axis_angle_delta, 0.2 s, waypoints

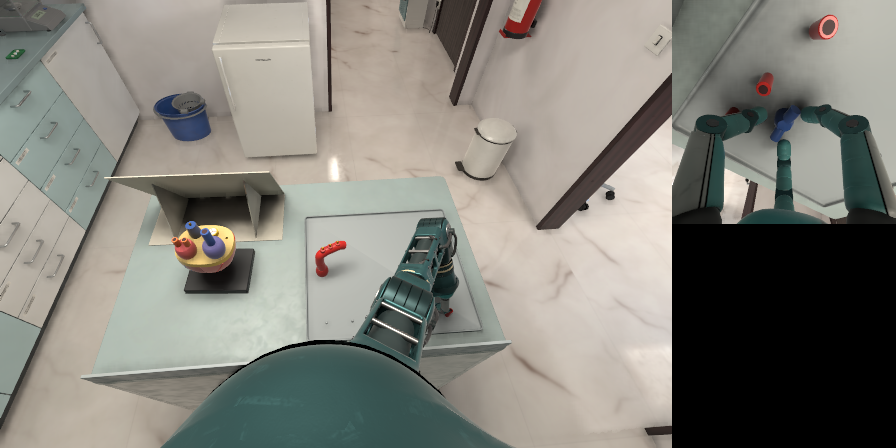R 433 -293 891, 7 -5 -100, 96 29 5, 46, tips 0 -31 152, 27 16 152, -27 16 152. Base. Head -5 54. Camera 103 -7 1721, 58 -5 -81, -9 -100 0

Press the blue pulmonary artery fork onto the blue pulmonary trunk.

position: 0.0 0.0 -0.8; rotation: -0.77 -0.63 0.02 0.7; gripper: 4.6; thumb: 0.0 0.0 0.0; index: 0.0 0.0 0.0; middle: 0.0 0.0 0.0
base: 0.0 0.0 0.0
head: 0.1 0.0
